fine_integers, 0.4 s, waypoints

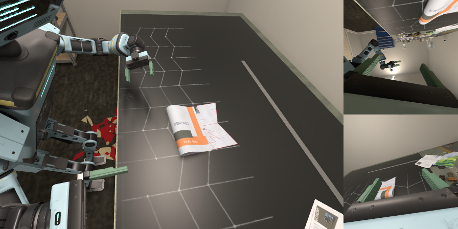R 447 -447 378, 98 11 -14, 10 -99 -7, 110. L 496 93 230, 1 -97 -24, 94 -7 34, 110. Camera 499 -500 738, 17 57 -81, 98 -17 9
44734,-44669,37840,-22854,-431,-19744,11000,49612,9347,22978,15497,10884,-8397,11000

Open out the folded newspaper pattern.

44750,-44671,37836,-22852,-435,-19747,11000,54322,9953,19900,17073,7370,-4566,11000
